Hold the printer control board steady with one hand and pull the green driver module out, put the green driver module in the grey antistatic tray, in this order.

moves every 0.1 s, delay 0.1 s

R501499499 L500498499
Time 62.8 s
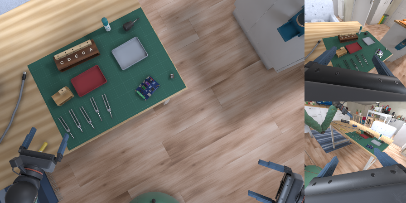C583 R584705211410531531518461590110e665772105 L409711249517543588598496483110e359786134

R500497498 L500496499
R500490498e499492502 L501490498e500491502
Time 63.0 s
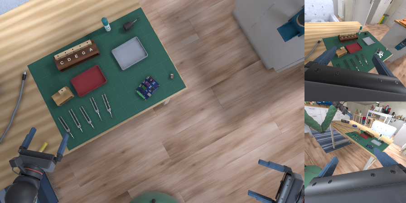C583 R584705211410531531518461590110e665772105 L409711249517544588598496483110e359785134

R501483499e499484501 L501482498e500483501
R501476498e499479502 L500475498e499477503
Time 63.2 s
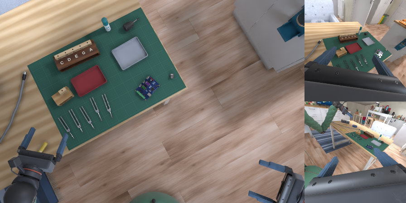C583 R584701211410531531518461590110e665768105 L409707249517544588598496483110e359782134

R500474498e499478504 L500473498e497475505
R500474499e499478504 L501474499e498475505
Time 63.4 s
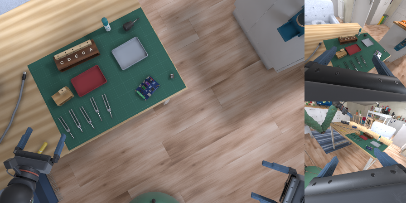C583 R584695211410531531518461590110e665763106 L409701248517544588598496483110e358776135

R501478499e499479502 L501477499e499478503
R501478499e499480502 L500478499e500479502
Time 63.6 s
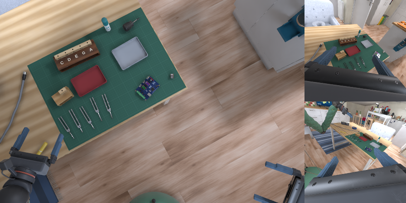C583 R584691211410531531518461590110e665758106 L409697249517544588598496483110e358772135

R501478498e499480502 L500478498e500479501
R500479498e499481501 L501479498e500479501
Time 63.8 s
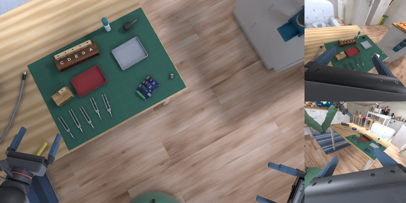C583 R584686211410531531518461590110e665753106 L409692249517544588598496483110e358767135

R500481498e498482501 L501480498e500480500
R501485499e497483499 L500484499e502482497
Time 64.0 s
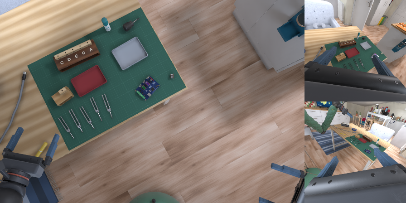C583 R584682211410531531518461590110e665749106 L409688249517544588598496483110e358763135

R501492499e498491499 L500491499e502490497
hold
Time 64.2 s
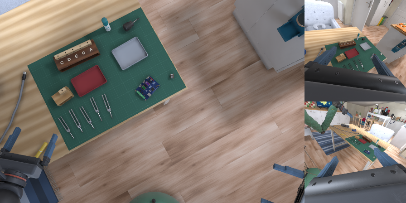C583 R584680211410531531518461590110e665747105 L409686249517544588598496483110e359761133

hold
hold
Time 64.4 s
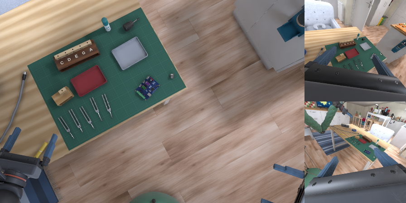C583 R584680211410531531518461590110e665747105 L409686249517544588598496483110e359761134

hold
R494503504499501500490 L507502501500501500493
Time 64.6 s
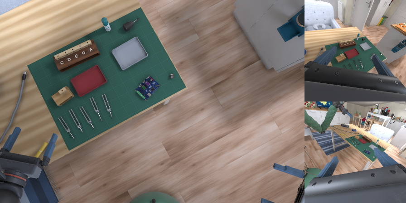C583 R584680211410531531518461590110e665747105 L409686249517544588598496483110e359761134

R487508512498502500480 L514507506499502501486
R480514522497503500500 L521512511499504501500
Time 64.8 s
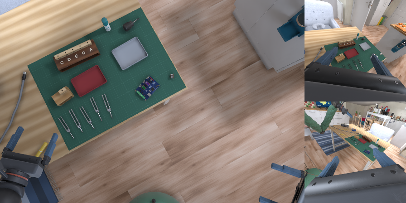C583 R581682213410531531519462591090e663747107 L412688250518544588598497482096e359761135

R475518528497505499491 L527516514498505501492
R471521531496506499500 L530519516498505502500
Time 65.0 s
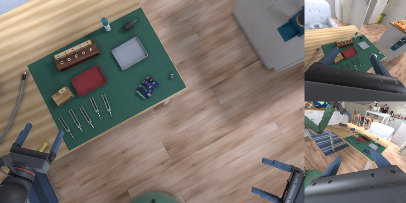C583 R575687220412533533521465591081e660748111 L418692254521546586597497478088e359760137

R469523532495506499490 L532519516498506502493
R468524533495506499500 L533520516498507501500
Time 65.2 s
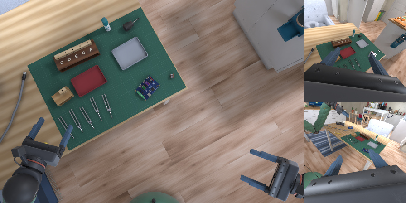C583 R568692227413535536525468591071e657749116 L425697258524548585596498474081e359759139

R469524534496506499490e476508526 L533521517498506501493
R469524533496506499500 L532521517498506502500
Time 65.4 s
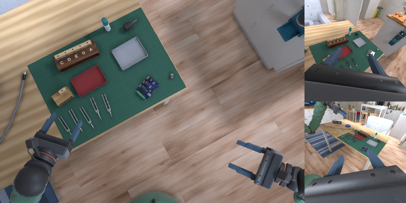C583 R561698235415537538529471591061e652751122 L432702262527549583595499469074e360759143

R468525534495506500490 L533521517498506502493
R468525534495506499500 L533522517497506501500
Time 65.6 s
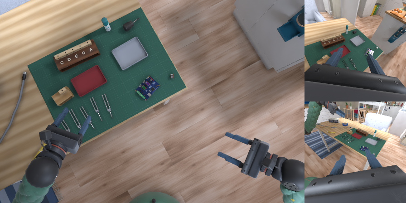C583 R553704243417538540532475591051e647752127 L439707267530551581594500465067e360758146

R469525533495506499490 L532522516497507501493
R470525532495506499500 L531522516498507502500
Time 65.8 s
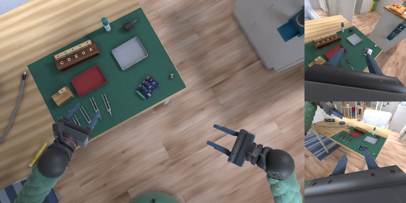C583 R546710250419541542536478591041e641753132 L446713271533554578592500461060e362757151

R469525533496506499490e469506524 L531522516498506502493
R469525533496506499500e467506524 L531522516498506501500
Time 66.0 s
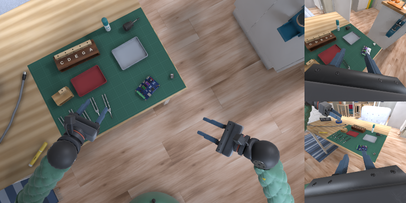C583 R539716258421543544539481590031e635754137 L453718275536555575590501457053e364757155

R469527532495506499491 L531523517498506501492
R470528533495506499500 L531525517498506501500
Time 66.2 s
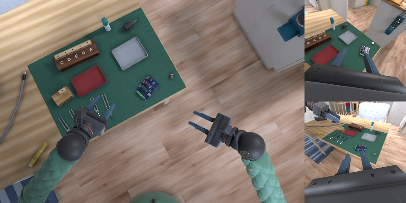C583 R532722265423545545543484589022e629755142 L459724279539557572588501453045e366758159

R470528533495507499490 L531524516498506501493
R469528532495507499500 L530525516498507502500
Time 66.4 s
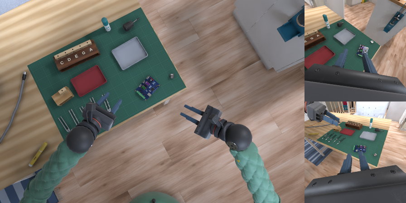C583 R525729273425547547547488588012e622755147 L466730283541559570586501449038e370759163

R470528531496506499488 L529525516498507502493
R471529530496506499500e463501520 L528526516498506501500
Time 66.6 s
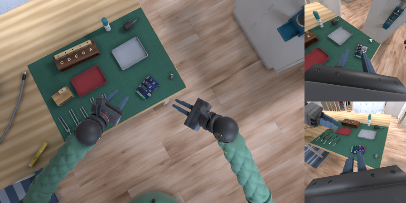C583 R518735280428550548550490586000e616754151 L472736287544561567583501444031e373759167

R470531530495506500500e460501520 L528528516497506501500
R472532529495506499500e462498519 L525528515498506502500
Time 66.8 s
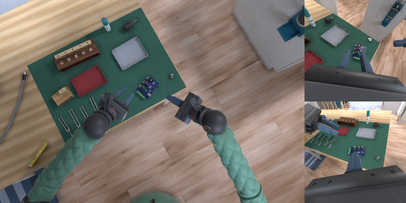C583 R511742287430552549554494584000e607755155 L478743291546563563581500441031e377761170

R473532528495506499500 L524528514498506502500
R476530523496506499500 L521527512498505501500
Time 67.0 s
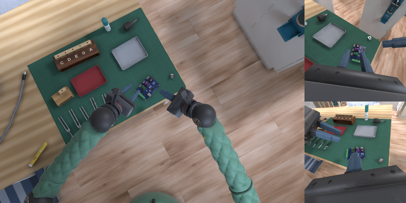C583 R505750293432554549557497582000e600754158 L483749295548564560578501437031e381761173

R481528518497505499500 L516524509498504501500
R487521512498504500500 L511517506499503501500
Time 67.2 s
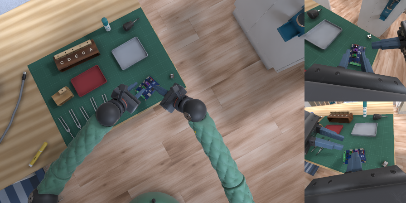C583 R500757298434556550560498580000e594754160 L487756297549566557576500435031e384762175

R492515508498503500500 L507512504500503500500
R496509503 L504507501500502500500
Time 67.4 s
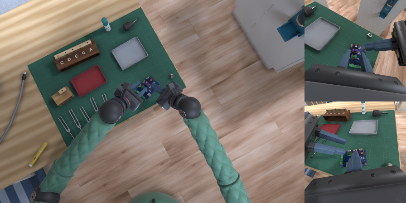C583 R498760300435557551562500579000e591754161 L488759299550566556574500433031e385763175

R498504501 L502504500
R500501500
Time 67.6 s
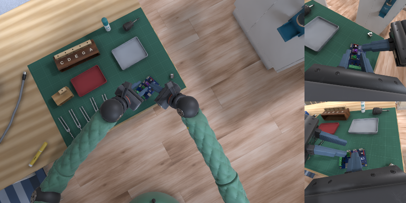C583 R498762300435557551562500579000e591754161 L489760299551566555574500433031e385763175

hold
hold
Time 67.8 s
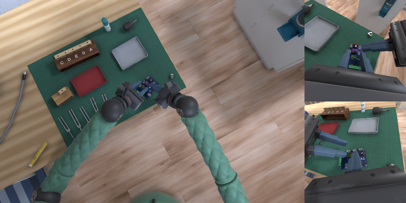C583 R498762300436557551562500578000e591754162 L489760299551566555574500433031e385763175

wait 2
R500498498
R500497497 L501497498
L501496498
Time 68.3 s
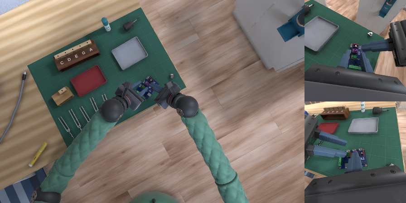C583 R498762300436557551562500578000e591754161 L489760299551566555574500433031e385763175

R501497498 L501497498
hold
